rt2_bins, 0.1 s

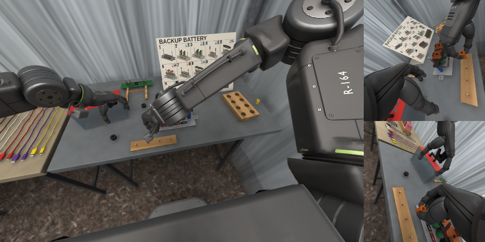R 398 40 118, 0 0 -100, 79 61 0, 7, tips 14 29 104, 20 49 105, 4 49 105, -8 34 49, -18 33 44. L 464 160 157, 0 0 -100, -71 71 0, 68, tips 12 1 104, 20 -80 106, 5 -80 105, -9 -34 55, -18 -33 50. Base. Camera 127 -13 507, 59 -12 -80, -19 -98 0

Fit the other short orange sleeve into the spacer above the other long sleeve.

0 143 128 135 128 128 128 255 128 128 128 128 128 128 128 128 128 128 128 128 128 128 128 128 128 128 128 128 128 39 128 128 128 128 128 128 128 128 128 128 128 128 128 128 128 128 128 128
